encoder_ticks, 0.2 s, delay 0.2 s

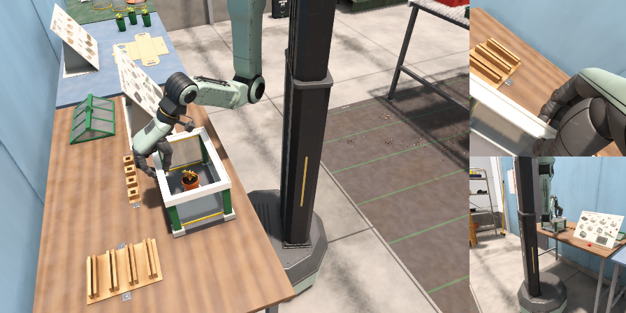R joints -54 -6 129 -19 -92 29, 364 307 163, -3 1 -100, 94 33 -2, 16, tips 19 36 149, 31 71 150, 8 71 150, -13 52 67. Torso joints 755. Base. Camera 99 1037 857, 3 -74 -67, -100 1 -6
1437,1985,3512,1835,1002,2379,16,19,36,149,31,71,150,8,71,150,-13,52,67,755,0,0,2048

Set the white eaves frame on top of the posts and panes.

1437,1985,3511,1836,1002,2378,20,19,33,148,30,72,150,8,72,150,-13,52,67,755,0,0,2048
